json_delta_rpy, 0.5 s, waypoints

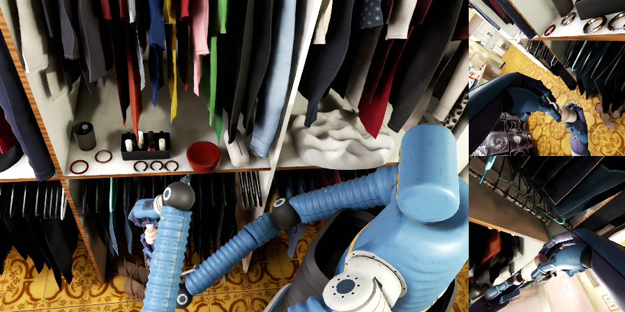R 653 319 788, 32 -4 95, 94 -11 -32, 34, tips 15 18 145, 25 67 143, 6 67 143, -9 35 57. L 657 315 891, 3 -3 -100, -87 -50 -1, 22, tips 15 -22 144, 24 -59 142, 5 -60 142, -9 -36 57. Camera 115 751 2058, 34 -55 -77, -79 -61 9

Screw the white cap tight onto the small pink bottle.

{"right": {"position": {"x": 0.0, "y": -0.3, "z": 0.1}, "grip": 0.16, "thumb": {"thumb_x": 2.0, "thumb_y": 22.0, "thumb_z": -0.5}, "index": {"index_x": -3.0, "index_y": -16.0, "index_z": -6.0}, "middle": {"middle_x": -0.3, "middle_y": -14.0, "middle_z": -5.8}, "ring": {"ring_x": 0.0, "ring_y": -0.8, "ring_z": 0.5}}, "left": {"position": {"x": -1.1, "y": 2.2, "z": -7.6}, "rotation": {"roll": 0.2, "pitch": 0.2, "yaw": 0.2}, "grip": 0.06, "thumb": {"thumb_x": 0.9, "thumb_y": -13.5, "thumb_z": 0.1}, "index": {"index_x": -0.8, "index_y": 5.1, "index_z": -1.9}, "middle": {"middle_x": 0.4, "middle_y": 7.4, "middle_z": -3.0}, "ring": {"ring_x": 0.0, "ring_y": 0.4, "ring_z": 0.4}}}
